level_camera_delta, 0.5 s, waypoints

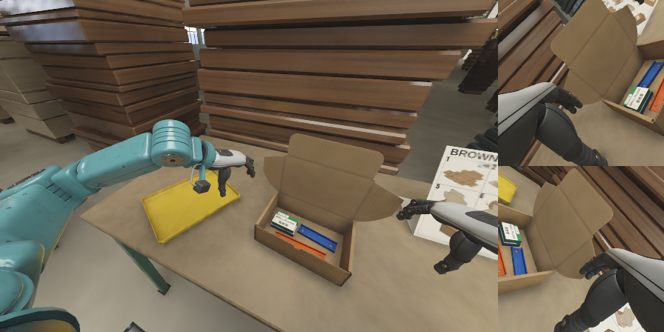R 354 324 185, 5 98 19, -4 -19 98, 88, tips 15 -4 125, 21 98 125, 4 99 125. L -33 323 358, 10 98 16, -76 18 -62, 88, tips 15 5 124, 21 -99 126, 4 -98 125. Base. Head 24 37. Camera 1337, 0 59 80, 100 0 0

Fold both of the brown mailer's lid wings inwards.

R498501501500500500501t500500500m500500500 L498501502500500500499t500500500i500501500m500500500 B510560435
